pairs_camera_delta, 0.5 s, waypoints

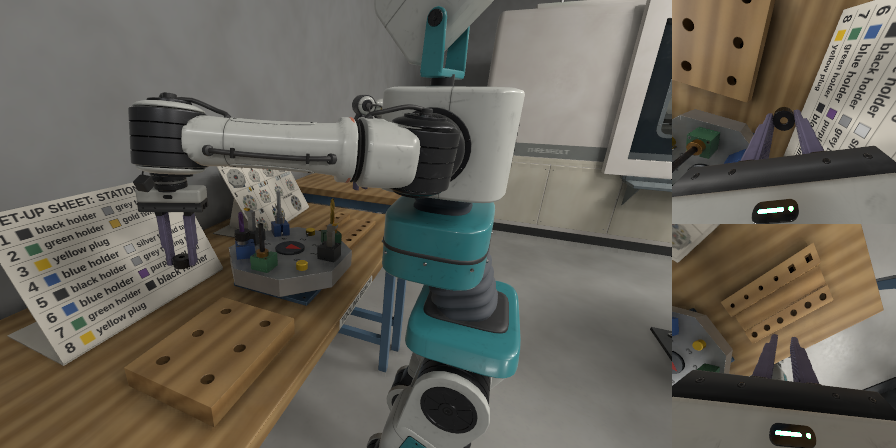R 82 -130 1152, -2 94 35, 88 -15 46, 24. L -347 79 765, -2 94 35, -100 -1 -5, 37. Base. Camera 472, 2 -94 -35

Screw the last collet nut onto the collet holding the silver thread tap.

R: position x=+0 y=+0 z=+0 | L: position x=+43 y=-119 z=+19 rotation rx=+1.5 ry=-52.9 rz=-20.0 grip=-37 | base forward=+0 left=+0 turn_left=+0.0
